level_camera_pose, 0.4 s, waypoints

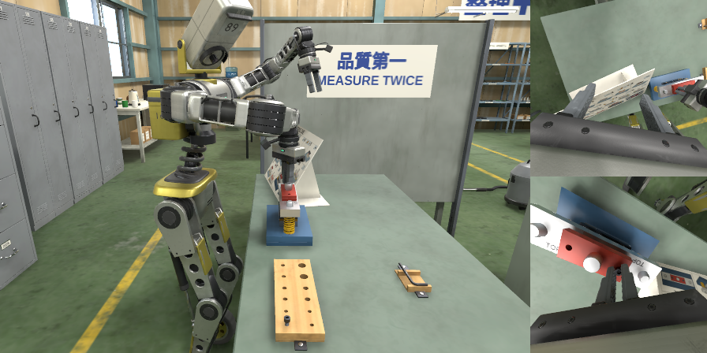R 76 353 1079, 0 100 1, -63 -1 78, 10. L 199 71 1370, 26 96 -14, -46 -1 -89, 74. Base. Camera 509, 0 30 95, 100 0 0
R519588520500600501437499578010 L550518593526596486454499411074 B500500500

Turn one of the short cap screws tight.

R519588520500600500503500600000 L550518593525596486454500411074
